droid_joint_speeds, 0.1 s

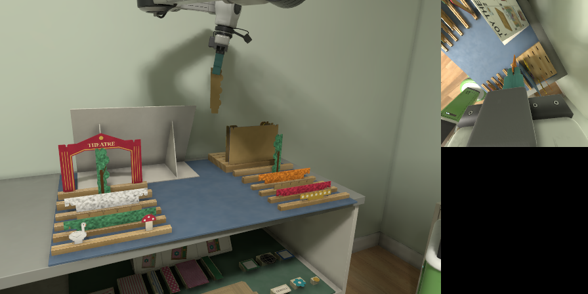R joints -10 89 86 96 -81 -99 -122, 730 -281 394, 13 11 -99, 60 -80 -1, 2. Torso joints 603. Base. Camera -15 637 427, 59 -76 -26, -78 -62 3

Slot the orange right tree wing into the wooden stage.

[0.69, -0.39, 0.12, -0.92, 0.31, 0.03, -0.86, 1.00, 0.079, 0.000, 0.000, 0.00]
